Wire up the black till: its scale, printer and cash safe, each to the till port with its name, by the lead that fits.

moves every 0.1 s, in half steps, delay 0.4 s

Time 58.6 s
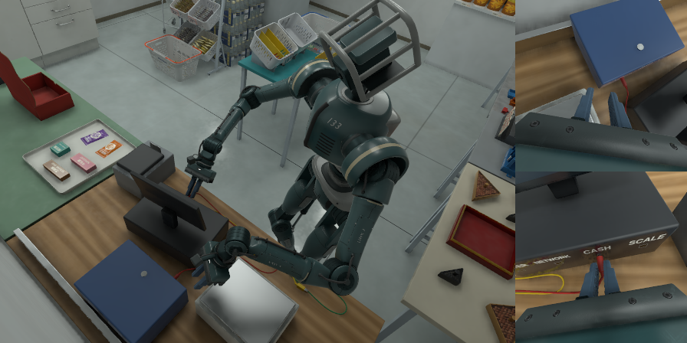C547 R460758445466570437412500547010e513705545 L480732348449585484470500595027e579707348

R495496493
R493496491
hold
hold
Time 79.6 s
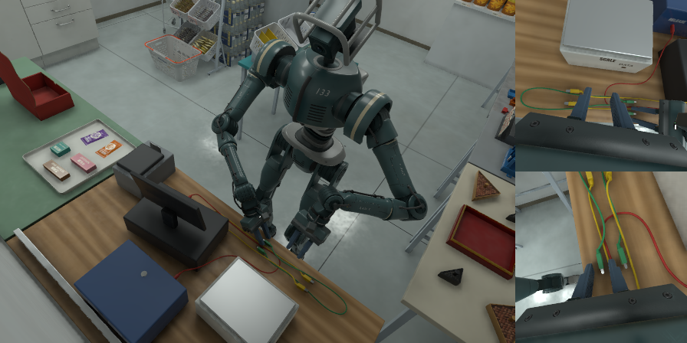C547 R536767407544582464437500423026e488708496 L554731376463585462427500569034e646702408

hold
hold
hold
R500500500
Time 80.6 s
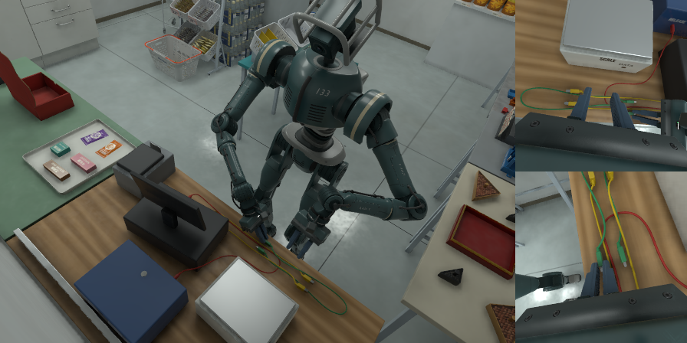C547 R536766407545582465438500421007e488708497 L554731376463585462427500569034e646702408

R455432475453478524500 L466478506516532512500
R453434476453480524500 L453470508520544518500
R450434474451480524500 L445462509523550519500
R450436474452478522500 L443460511525550521500
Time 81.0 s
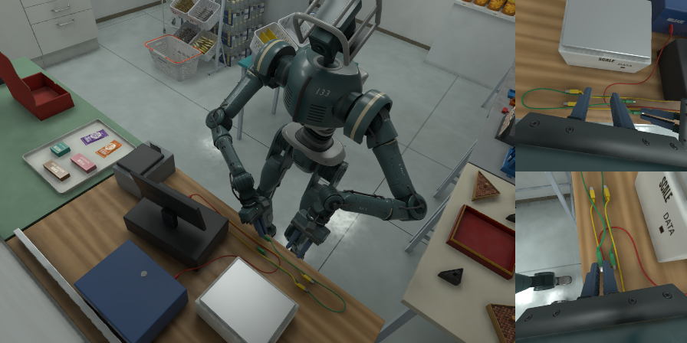C547 R532753405541579455444483419007e481704499 L553730376462585463429498571034e646702408

R450438474452478522500 L443462513525550521500
R453440478454480522500e474478521 L443462515525550519500
R459450481460484519500e478480517 L440462517525552519500
R468462486469488514500 L438466520523550519500
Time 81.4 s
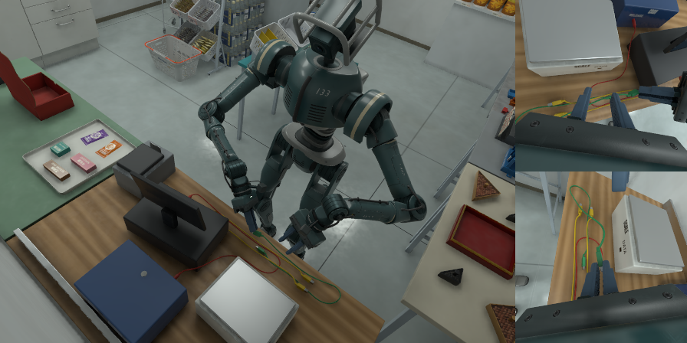C547 R522738400537566434462446425007e474701506 L544724377445583489454481587034e643700405

R483478492483492508500 L439482526518542518500
R491488495491496505500 L441496527514530512500
L447512531509518507500
R498500500 L455522528
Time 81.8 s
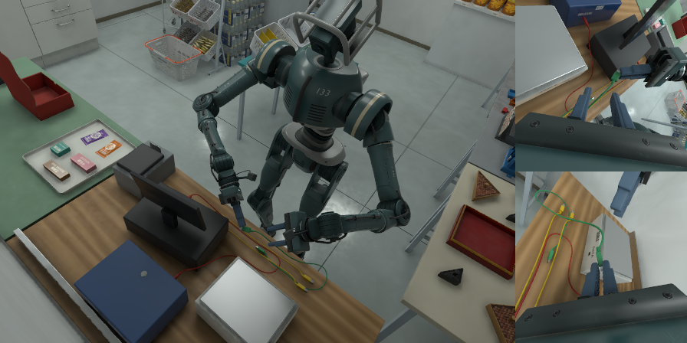C547 R512725395538547420483419444007e468697510 L531716380436572528493459591034e627702400

L468522520
L485512510
L494504503
hold
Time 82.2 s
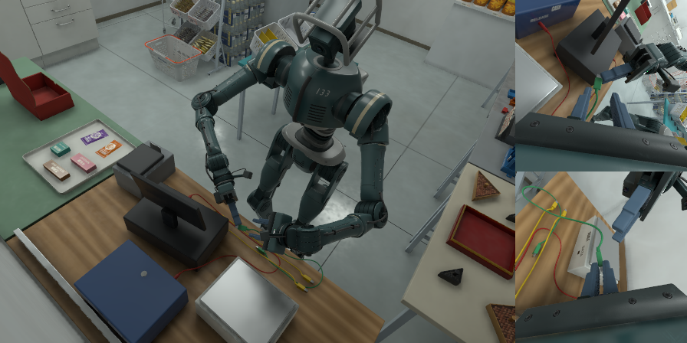C547 R509722393540541418489413452007e467696511 L518714386439561551520450584034e611703399

L500500500
hold
hold
hold
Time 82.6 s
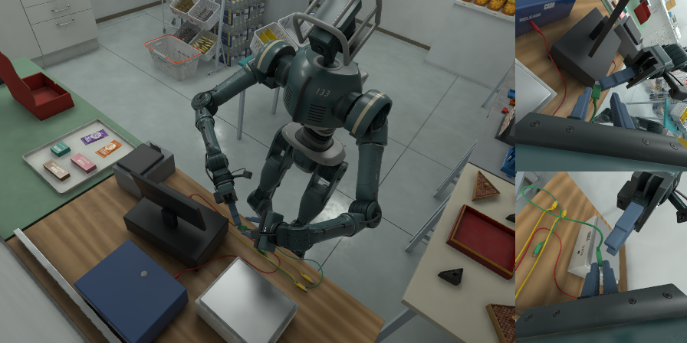C547 R509722394540541418489413452007e467696511 L514717389439561551520450584034e608705400

L502508500
L506518499
L506526503
L505526507
L503520510
L503512506
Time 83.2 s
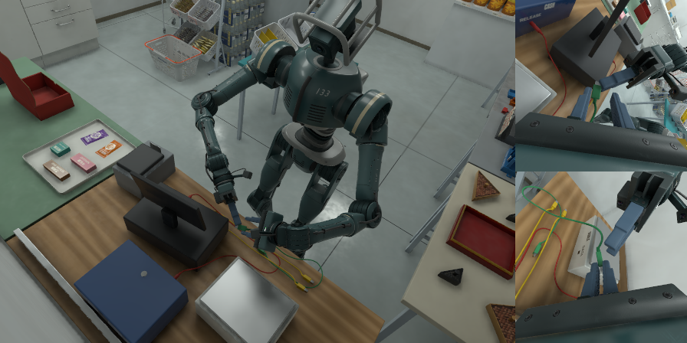C547 R509722394540541418489413451007e467696511 L514718389439561550520450584034e608705400

hold
L500502500
hold
hold
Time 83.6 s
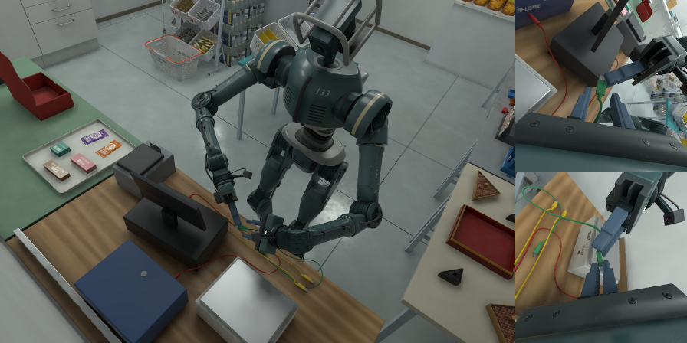C547 R509722394540541418489413451007e467696511 L515723390439561550520450584034e610707402

L496502502
L490502503
L488502503
L490500503
hold
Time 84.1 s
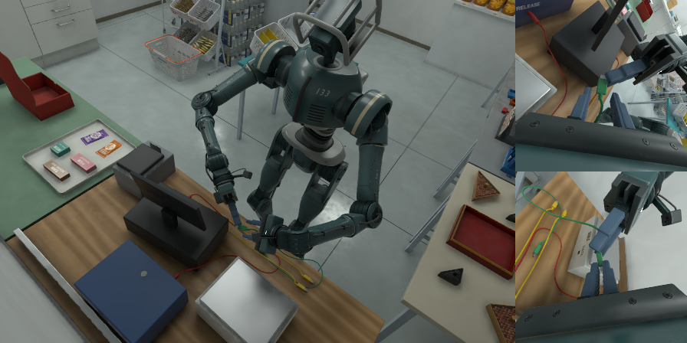C547 R509722394540541418489413451007e467696511 L515724390439561550520450584034e610708402

hold
L500500498500500500466
hold
L500500500
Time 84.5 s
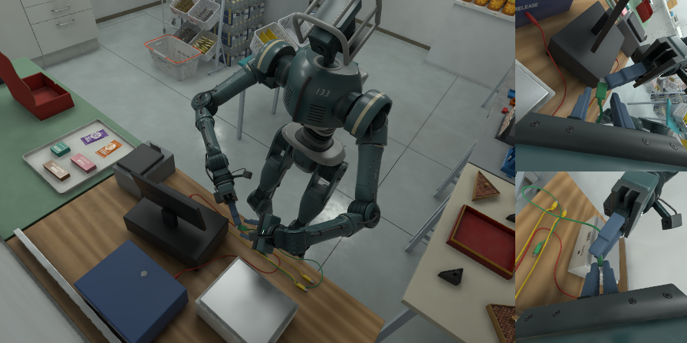C547 R509722394540541418489413451007e467696511 L513724391439561551520450584034e608708402

hold
hold
hold
hold
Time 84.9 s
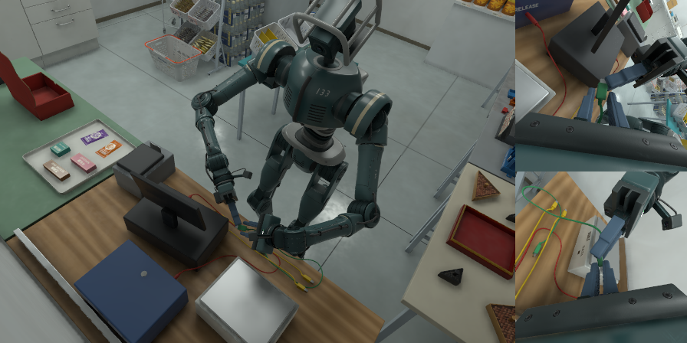C547 R509722394540541418489413451007e467696511 L513724391439561551520450584019e608708402

hold
R500502498500500500516
hold
R500500500
hold
R493496509500500500510
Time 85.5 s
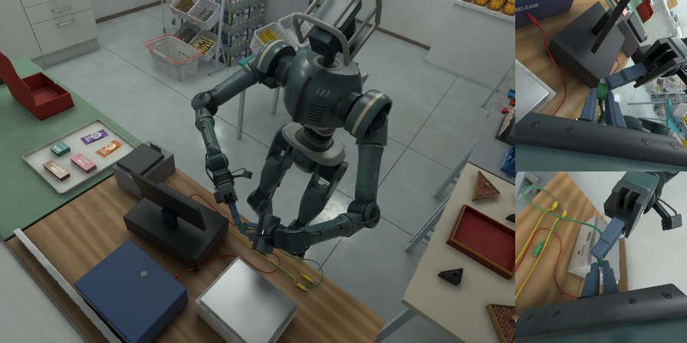C547 R509722394540541418489413451008e467696511 L513724391439561550520450584016e608708402

R481490523
R464488539505504495492 L499504506498496500500
R450492550515510488500 L498512516494486499500
R448502551525518477500 L497522529487472495500
